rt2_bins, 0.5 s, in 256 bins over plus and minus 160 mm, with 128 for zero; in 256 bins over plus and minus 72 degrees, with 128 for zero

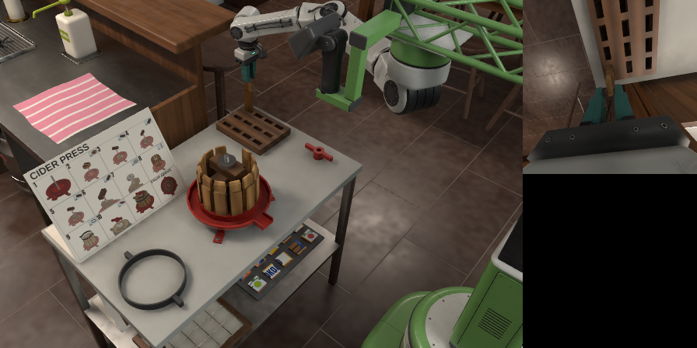R 1004 -123 183, 0 0 -100, 1 100 0, 20. Base. Camera -80 1005 1172, 49 -54 -69, -74 -67 0

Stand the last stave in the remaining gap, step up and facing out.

0 129 127 118 128 128 128 201 128 128 128
